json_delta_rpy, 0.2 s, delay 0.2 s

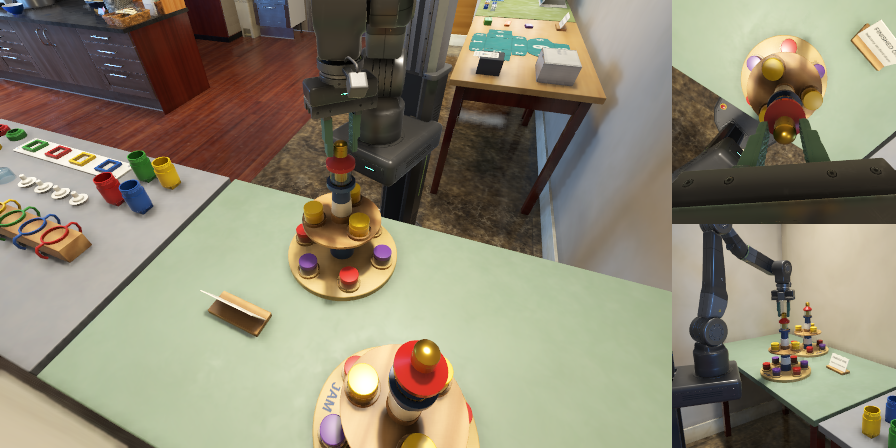R 422 167 313, 0 0 -100, 88 -48 0, 35. Base. Camera 800 498 626, -51 -48 -72, -66 75 -3

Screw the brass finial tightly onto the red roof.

{"arm": {"position": {"x": -22.1, "y": -9.6, "z": 25.6}, "grip": 0.64}}
